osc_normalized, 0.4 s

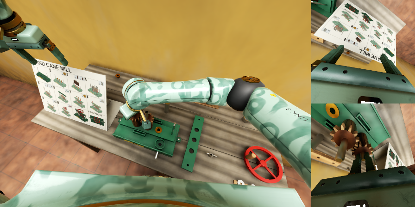R 392 116 153, 24 23 -94, -70 71 0, 13. L 484 426 340, 15 1 -99, -1 100 1, 110. Base. Camera 125 5 621, 57 3 -82, 6 -100 0

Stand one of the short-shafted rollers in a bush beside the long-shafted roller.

[0.003, 0.003, -0.004, -0.015, -0.003, 0.001, 0.54, 0.000, 0.000, 0.000, 0.000, 0.000, 0.000, -1.00, 0.000, 0.000, 0.000]
